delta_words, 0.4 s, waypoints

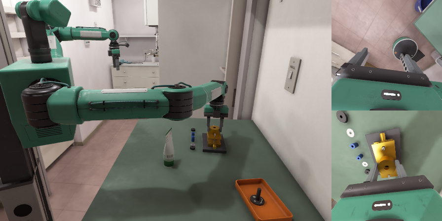R 239 454 924, 0 100 -1, 99 0 -14, 48. L -343 227 1434, 0 100 0, 38 0 -92, 110. Base. Camera 1546, 0 36 93, 100 1 0

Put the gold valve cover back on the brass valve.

R down 23 tipaway 0 close 10 L right 0 tipaway 0 B500500500
